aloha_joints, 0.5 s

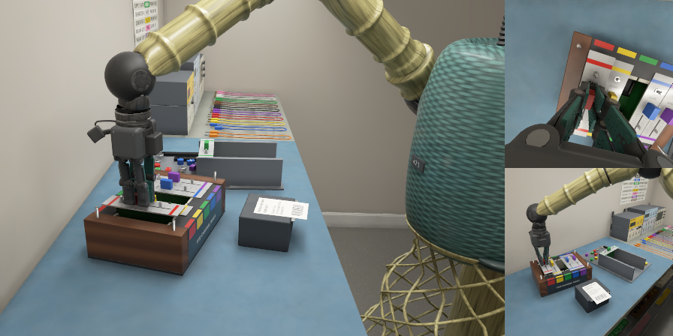R joints 131 -11 27 72 -15 -60 54, 836 130 136, -1 0 -100, -33 -94 1, 11. Torso joints 573. Base. Camera 708 902 511, -11 -92 -38, -99 10 4
[2.287, -0.195, 0.476, 1.265, -0.269, -1.055, 0.935, 0.10, 0.573, 0.000, 0.000, 0.000]

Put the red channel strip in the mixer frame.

[2.263, -0.202, 0.465, 1.278, -0.271, -1.014, 0.937, 0.00, 0.573, 0.000, 0.000, 0.000]
